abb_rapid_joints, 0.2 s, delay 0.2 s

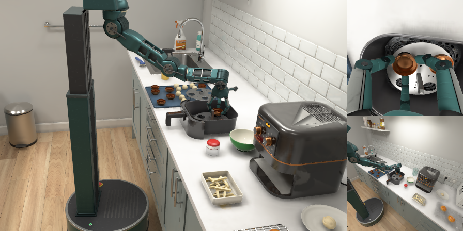R joints 19 54 40 45 -98 90, 627 -98 67, 0 9 -100, -24 -97 -9, 50, tips 0 -34 151, 28 16 152, -29 17 152. Torso joints 754. Base. Camera 255 -1823 878, 7 90 -44, 100 -5 5
MoveAbsJ [19.4,54.0,40.4,45.1,-97.8,89.8], vmax, fine, tool0;
g_MoveTo 49.7;
Set_thumb [0.0,-33.7,151.5];
Set_index [28.2,16.3,151.7];
Set_middle [-28.7,16.6,151.6];
Set_torso [753.9];
Set_base [0.0,0.0,0.0];

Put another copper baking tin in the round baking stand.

MoveAbsJ [19.3,54.4,37.9,44.9,-96.2,88.5], vmax, fine, tool0;
g_MoveTo 34.8;
Set_thumb [0.0,-18.6,146.5];
Set_index [8.2,4.3,143.6];
Set_middle [-8.7,5.6,143.6];
Set_base [0.1,0.0,0.0];
